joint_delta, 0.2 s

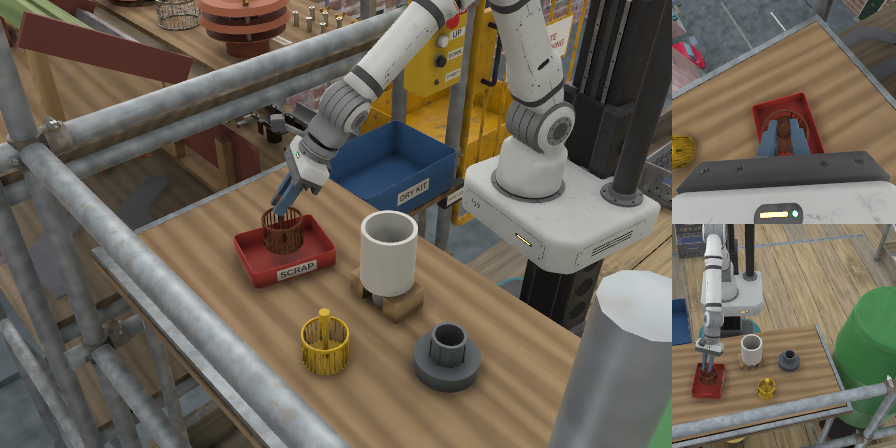R joints 1 20 109 -28 20 -141, 661 -52 152, 53 -18 -83, -30 -95 1, 16. Torso joints 407. Camera 1071 851 866, -40 -68 -61, -86 52 -1

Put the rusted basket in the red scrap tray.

R502523513448468553484
